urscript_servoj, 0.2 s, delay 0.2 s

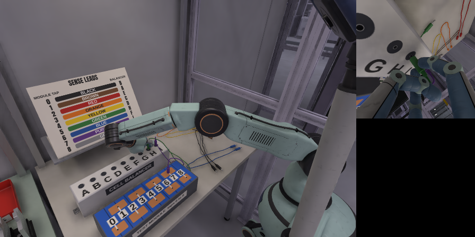R joints -41 61 47 -45 88 119, 556 281 127, 22 -66 -72, 30 -66 69, 21, tips 0 28 102, 11 7 144, -13 7 146. Torso joints 279. Base. Camera -48 664 742, 60 -59 -54, -68 -73 3
servoj([-0.7084, 1.0665, 0.8279, -0.7785, 1.5327, 2.0776])
rq_move(217)
set_thumb([0.000, 0.028, 0.102])
set_index([0.011, 0.007, 0.144])
set_middle([-0.013, 0.007, 0.146])
set_torso([0.279])
set_base([0.000, 0.000, 0.0000])

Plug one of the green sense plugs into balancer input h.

servoj([-0.7069, 1.0855, 0.8228, -0.7775, 1.5216, 2.0851])
rq_move(246)
set_thumb([0.000, 0.028, 0.103])
set_index([0.003, 0.005, 0.141])
set_middle([-0.004, 0.005, 0.142])
